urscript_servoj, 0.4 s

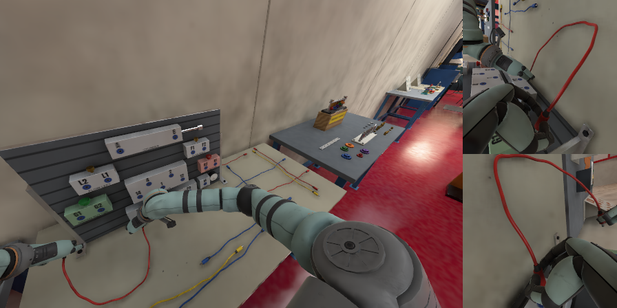R joints 57 26 -60 80 62 -55 -29, 565 -8 60, 57 -14 -81, 0 98 -18, 2, tips 16 28 90, 15 47 91, 6 38 52. L joints 35 37 -22 100 80 -82 -46, 547 178 130, 58 13 -80, 1 98 17, 2, tips 15 -28 91, 17 -47 92, 5 -37 53. Torso joints 290. Base. Head -38 31. Camera 107 -54 636, 64 -52 -57, -61 -79 5
servoj([0.9955, 0.4618, -1.0411, 1.3885, 1.0892, -0.9552, -0.4976]) # right
rq_move(250) # right
set_thumb([0.016, 0.028, 0.090]) # right
set_index([0.015, 0.047, 0.091]) # right
set_middle([0.006, 0.038, 0.052]) # right
servoj([0.6195, 0.6496, -0.3859, 1.7398, 1.3902, -1.4366, -0.8024]) # left
rq_move(248) # left
set_thumb([0.015, -0.028, 0.091]) # left
set_index([0.017, -0.047, 0.092]) # left
set_middle([0.005, -0.037, 0.053]) # left
set_torso([0.290])
set_base([0.000, 0.000, 0.0000])
set_head([-0.6564, 0.5413])

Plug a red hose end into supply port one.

servoj([1.0464, 0.4475, -1.0420, 1.2785, 1.2779, -0.9652, -0.6308]) # right
rq_move(255) # right
set_thumb([0.018, 0.047, 0.080]) # right
set_index([0.020, 0.029, 0.078]) # right
rq_move(255) # left
set_thumb([0.016, -0.037, 0.086]) # left
set_index([0.017, -0.038, 0.086]) # left
set_middle([0.005, -0.038, 0.054]) # left
set_base([0.000, 0.000, -0.0001])
